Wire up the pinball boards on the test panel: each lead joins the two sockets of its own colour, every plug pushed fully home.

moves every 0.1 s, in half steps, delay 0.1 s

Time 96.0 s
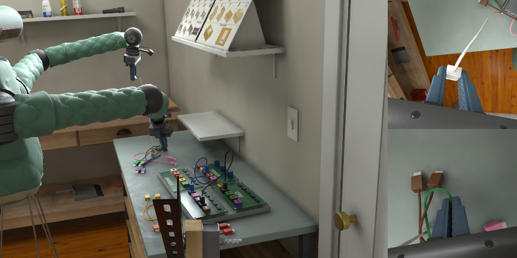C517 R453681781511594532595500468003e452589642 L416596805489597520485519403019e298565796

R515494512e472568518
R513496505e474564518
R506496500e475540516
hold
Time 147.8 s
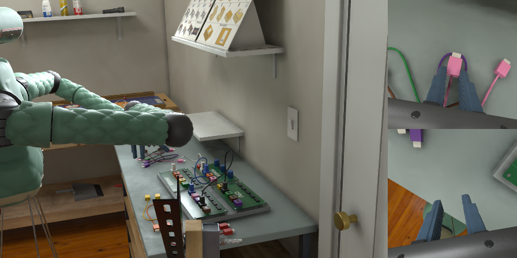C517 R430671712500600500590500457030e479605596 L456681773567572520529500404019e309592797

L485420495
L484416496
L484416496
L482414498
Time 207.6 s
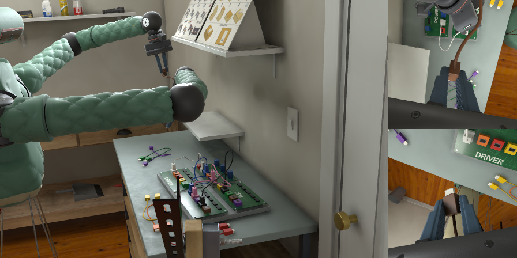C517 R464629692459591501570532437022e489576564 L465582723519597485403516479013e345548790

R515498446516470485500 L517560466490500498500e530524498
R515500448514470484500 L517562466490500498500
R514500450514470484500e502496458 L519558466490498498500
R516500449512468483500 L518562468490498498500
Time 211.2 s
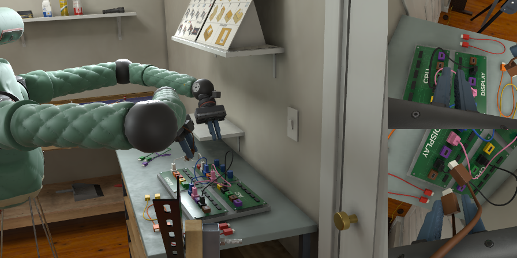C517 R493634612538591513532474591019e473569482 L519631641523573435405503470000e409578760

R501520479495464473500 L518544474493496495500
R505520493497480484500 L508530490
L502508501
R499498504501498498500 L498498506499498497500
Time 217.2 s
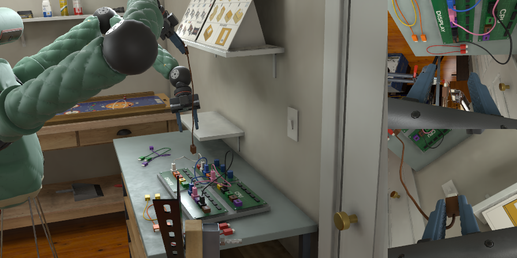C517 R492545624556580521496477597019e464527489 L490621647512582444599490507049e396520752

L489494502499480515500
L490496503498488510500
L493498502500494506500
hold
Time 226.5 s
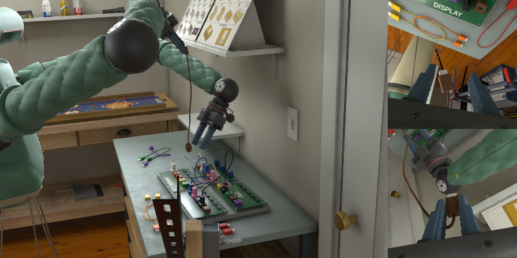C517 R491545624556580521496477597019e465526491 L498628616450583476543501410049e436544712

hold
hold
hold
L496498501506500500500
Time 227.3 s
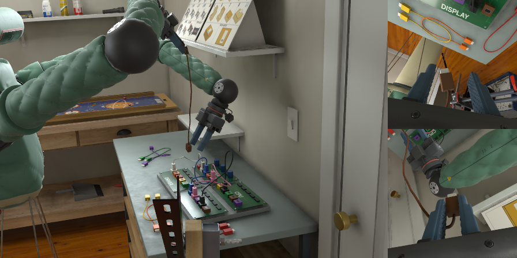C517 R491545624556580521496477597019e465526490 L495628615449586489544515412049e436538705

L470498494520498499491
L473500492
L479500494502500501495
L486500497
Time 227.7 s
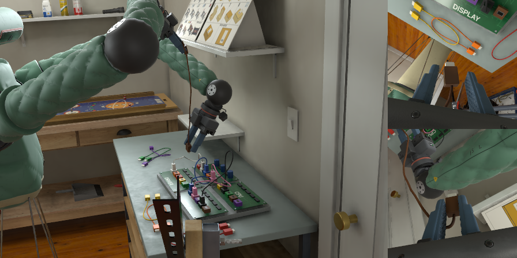C517 R491545624556580521496477597019e465526491 L490628614450586496545523414036e436534702

L492498499
hold
L496496501500500500465
hold
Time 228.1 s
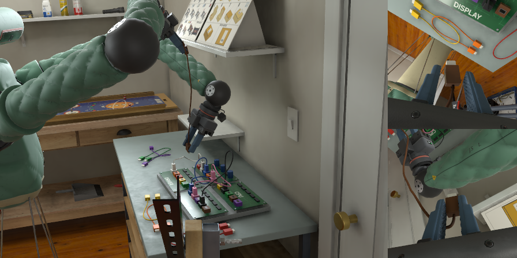C517 R491545624556580521496477597019e465526491 L489628613449586496545523414019e436534702

hold
L497496501
hold
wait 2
R496512499500498500500 L503498503
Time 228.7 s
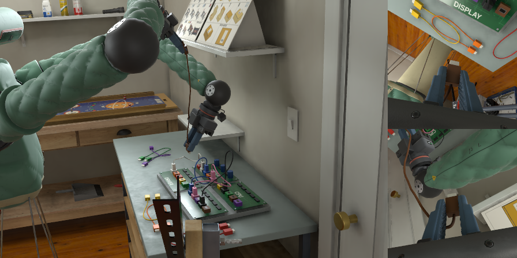C517 R491545625556580521496477597019e465526491 L489628613449586496545523414019e436534702

R496530494497496501500 L511498506498500499500
R497558490495496502500e509532488 L524500509496502499500
R498580487493494502500e511542483 L538502514496504501500
R499594485492492504500e513552481 L549502518494504500500
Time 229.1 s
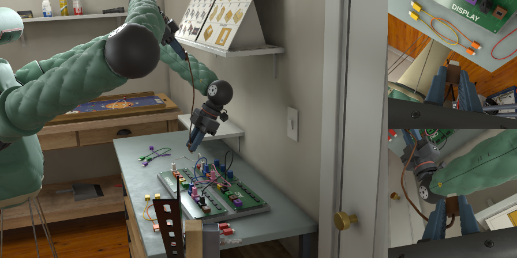C517 R491553623555581521494479598019e465529489 L493628614450586496545522413019e437535702

R500596483492492504500e511552481 L556502520492502499500
R498602482492492504500e511556481 L560502524492504499500
R495598483492492504500e511554483 L558502521492504499500
R495596483492492504500e510554484 L558502521494504500500
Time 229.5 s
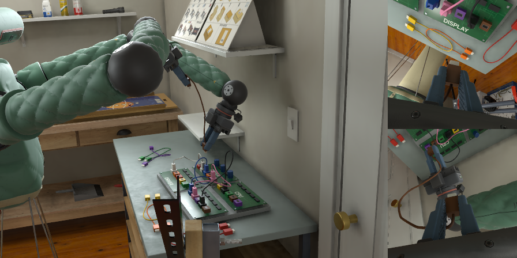C517 R492575619552583519489484598019e467539484 L506630618449586492542517411019e440542700

R497596484492492504500e510556484 L556504522494504500500
R498600482492492504500e509556486 L555510520492504499500
R498600482492492504500e508554490 L549518518492504499500
R498598482492492504500e507554488 L540530514492504499500
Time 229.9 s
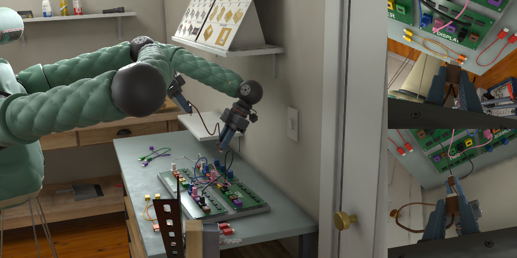C517 R492597615548586517483490598019e468549480 L519631622448585489539512409019e443551696

R497600484492492505500e508554490 L529542513492504499500
R497598484494492506500e505552491 L520554509492504499500
R498598482494492504500e503552491 L512560507494502500500
R499598480492490504500e503550492 L509562505494502500500
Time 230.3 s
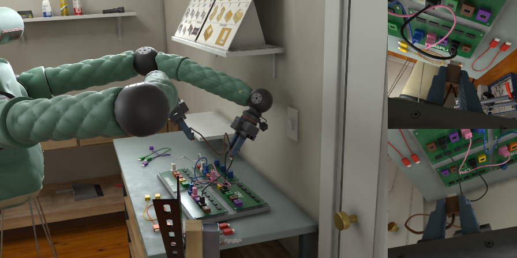C517 R493620611544588515477494597019e469559478 L527641625448584485536506407019e446561692

R499596480492490504500e503550492 L509560505492504499500
R499594478494492504500e501550492 L505562504
R499592478494492504500e500548494 L502562501496502499500
R502596482495494502500e504546501 L496562499
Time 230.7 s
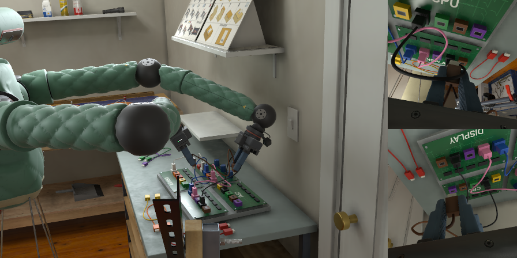C517 R493645605540591514470499595019e469571475 L530657625447583482534501406019e448575689

R508594490495494502500 L492556499498500499500
R514586497 L489548500
R519576505 L489542500
R524558509 L487530500
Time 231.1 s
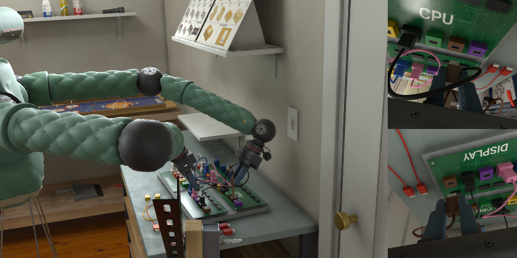C517 R495663603538592512467501594019e470578476 L529668625447583481534500406019e448580689

R524542511 L487518500
R516522508e510512519 L491508501
R511510506e508504513 L492504499
R505500504 L494500500
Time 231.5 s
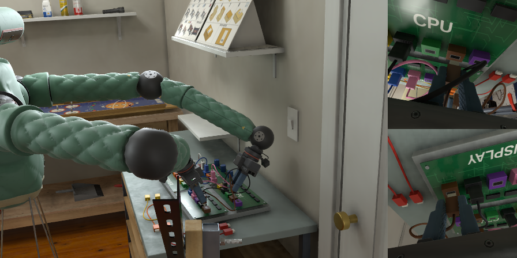C517 R501674605538592512467501594019e472583479 L527674625447583481534500406019e448583689

hold
hold
hold
hold
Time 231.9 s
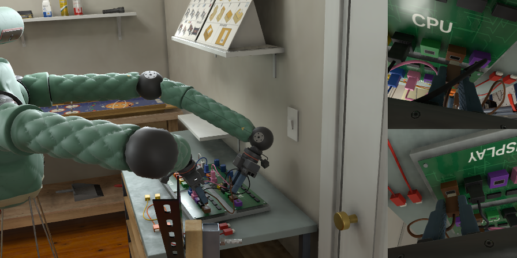C517 R502674605538592512467501594019e472582480 L527674624447583481534500406019e448583689

hold
hold
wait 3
R500498500501500496500 L497498501
R500502500502500494500 L499500502
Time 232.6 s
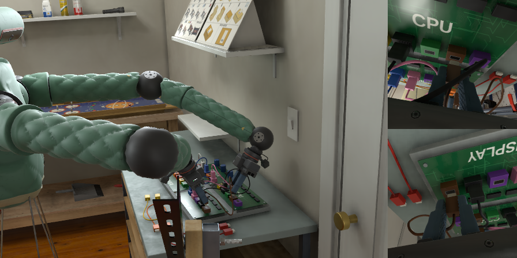C517 R502674605538592512467501594019e472582480 L527674624447583481534500406019e448583689

R498506499502500494500 L499504502500502500500
R496508499502500494500 L499506504
R496512499 L497510503
R497514501 L495512502
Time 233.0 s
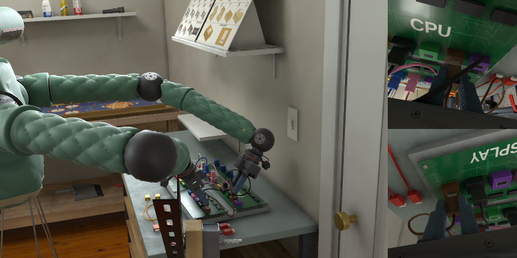C517 R502677605542590514467501594019e472585479 L527676625447583481533500406019e448585688

R497518501 L497518501
R497524501 L497522501
R499528502 L497524501
R499530502 L497522501
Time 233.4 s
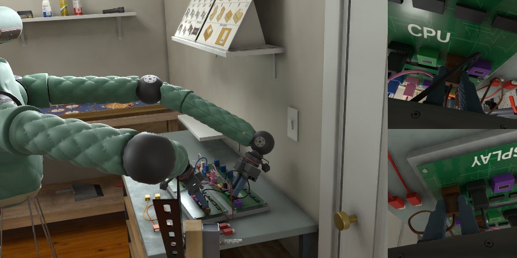C517 R502679605543589514467501594019e472586479 L527678625446582481533500406019e449588686

hold
hold
R498512499 L496510501
R498502499 L496500501
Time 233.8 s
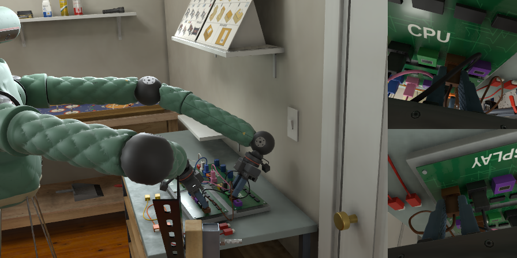C517 R502679605544589515467501594019e472587479 L527678625446582481533500406019e449589685

R497498501 L496498501
R497498501
hold
hold
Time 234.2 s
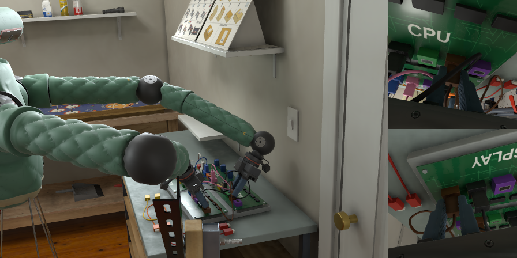C517 R502679605542590514467501594019e472586479 L527678625446582481533500406019e449587687

R496494501 L494494500500500500500
hold
hold
hold
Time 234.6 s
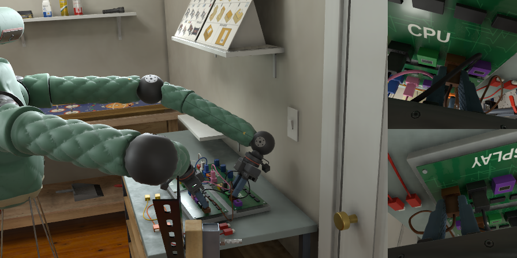C517 R502679605542590514467501594019e472586479 L527678625446582481533500406019e449587687

hold
hold
hold
hold
R496494501500500500510 L494494500500500500510
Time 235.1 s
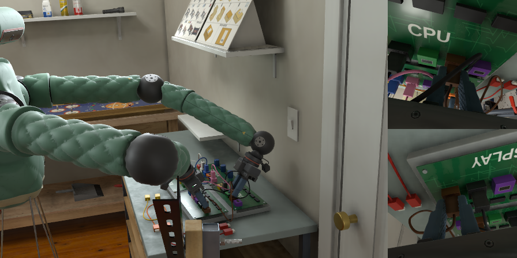C517 R502679605542590514467501594019e472586479 L527678625447583482533501406019e448586688

R496494501500500500507 L494494500500500500507
hold
R496498501
R497500501 L499498504
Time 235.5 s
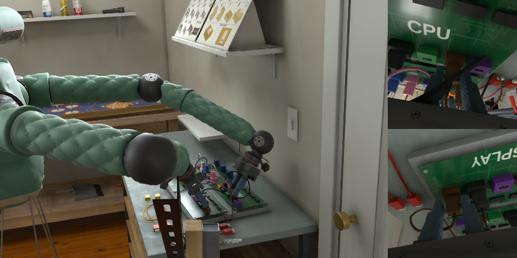C517 R502678605542590514467501594026e471586479 L527678624447583482533501406026e448586688

R496498501 L501494503
R488490498 L503482503501500498500
R473474492 L505460504
R462456488 L505438504499502496500
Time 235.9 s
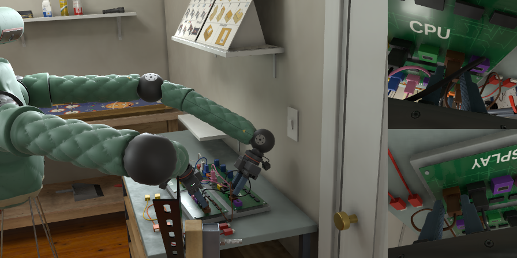C517 R500677604541590514467501594026e471586478 L528675625447583482533501406026e449585688

R460438488499504504500 L504422506498508489500
R463424491501510509500 L504412506499514480500
R472408494503516516500 L504408506498518476500
R482402496501522522500e497454497 L504410506497522473500
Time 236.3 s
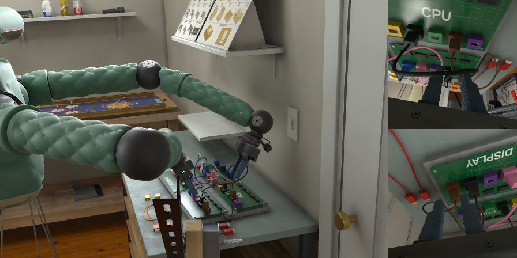C517 R492663601538592513472498596026e469581474 L530658625455588485526496403026e447573692

R490398498499526525500e502450507 L502410505499522472500
R490398503501528526500e502460507 L498412510499522474503
R491414507503528522500e504470512 L485424524495524479500
R496436511501530520500e510478519 L467442544490526486506e475470553
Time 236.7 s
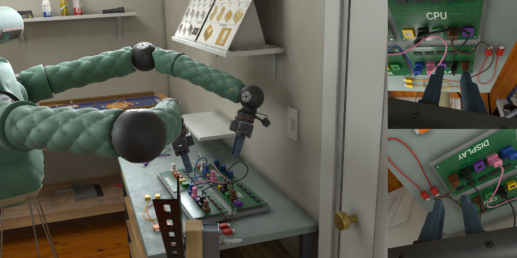C517 R490641601523597508492494599026e467570473 L530640627471595490508491401029e443556700

R500456519503532516500 L452456563486528491500
R501470526503534514500 L441466576483528494500
R503480527503534514500 L435482581482528498500
R503482527502534511500 L433488580480528497500
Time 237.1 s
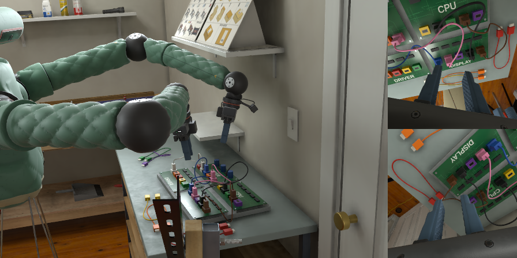C517 R491632606511599506521492597026e470566478 L518631644475596484483479404032e431548726

R503486527502534511500 L434492578481528495500
R504492529502534511503 L433496580483528494500e449524584
R504494529502534511500e522500540 L430496581483528494500e443526582
R506494532502536511500e521500542 L430496583481528493500e441534581
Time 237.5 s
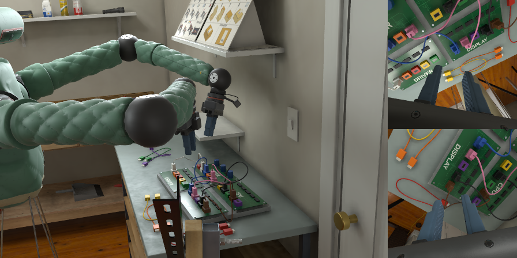C517 R493631612504600506546493588029e474565484 L504630661476594476462468413032e416551748

R503494533500534513500e522504544 L432498582481528493500e438540578
R506496532500534513503e520506544 L433498584481528493500e436538572
R506496532498534512500 L434496583481528493500e433536567
R506496532498534512500 L432496582482528491500e428536565
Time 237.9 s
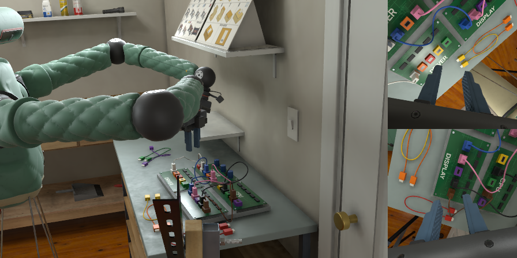C517 R494630619496600505568499573032e477564492 L490630679475591468442460429032e399556766

R504496531498534512500 L430496581483528489500e424540562
R504496531496536511503 L430496583481528489500e421542559
R506494532496536511500 L432496582481528489500e424538551
R506494532496534511500 L435496581483526489500e427534544
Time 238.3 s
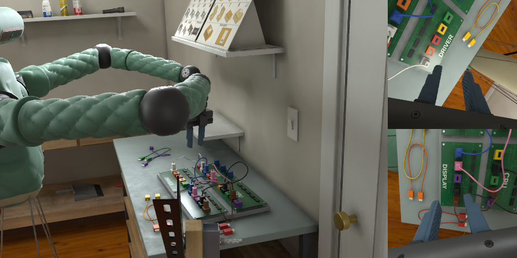C517 R496630625489599505583507555035e480564497 L477630695475589461427457447032e383562778

R506496530496534511500 L433498580483526489500e424536541
R505496527494534511500 L435498579481526489500e426534535
R507496528493534512500 L433496580481526487500e425530530
R506494530493532512504 L437500575484526486500e429528526
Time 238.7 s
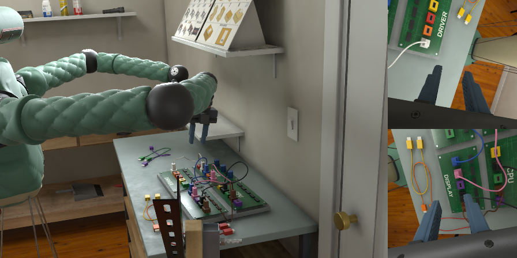C517 R497629632481598504594517531035e482564505 L463630714475585454415458469032e363568788

R505494527491534512500 L440514572484526486500e435534521
R505496527491534512505 L445532563482524485500e448536515
R508496526491534512500 L451556554482524485500e455538512
R507496528490532511500 L458572546482524485500e468538507
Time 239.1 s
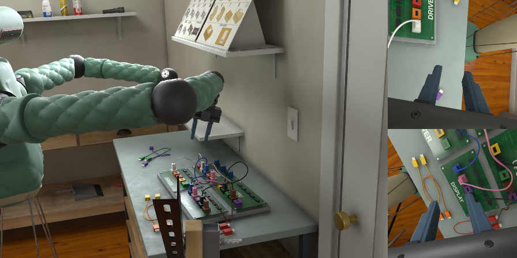C517 R499629640472596504596528501040e485563514 L449638731476581446406467494032e341576795

R507496528490532511500 L460580545483524483500
R507494528490532511503 L463578544483524483500
R508494526488534510500 L460580545483524483500
R505494527488532510500 L459580543481524481500
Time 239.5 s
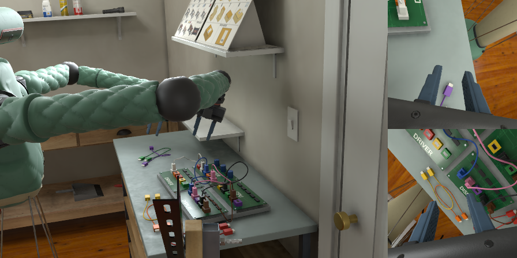C517 R501628646465594504591535478043e486563520 L442654740475576441403478513032e334583796

R505494527488532510500 L461580543483522481500
R505494527485532512503 L462580541483520481500e496530499
R505494527485530512500 L471574534486516484500e505526498
R507494528485532512500 L476568525490512488500e514528497
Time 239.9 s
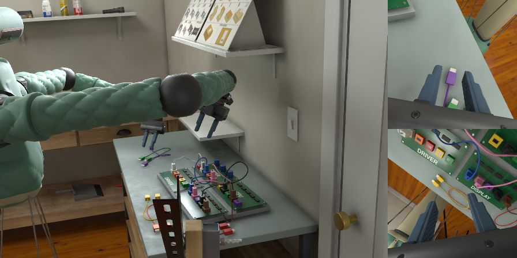C517 R502627653458591503579539453046e488562529 L434672750475571434405494530032e328590797

R508496526483532511500 L488546510495508492500
R505494527483530511500 L495526502
R505494527483530511500 L496510499
R505494527483528511504
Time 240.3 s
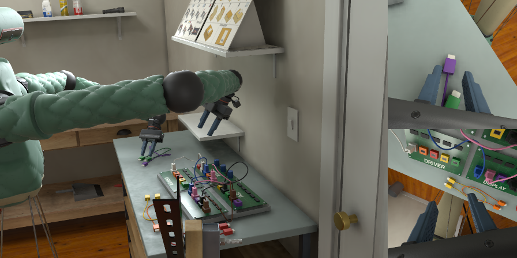C517 R504627660450587503562537431046e489562538 L432682753475570433406500535032e327593796

R506494525484528509500
R504494525484526509500e501504558 L499496497
R505494517487520508500e500502553
R502494511492512504500
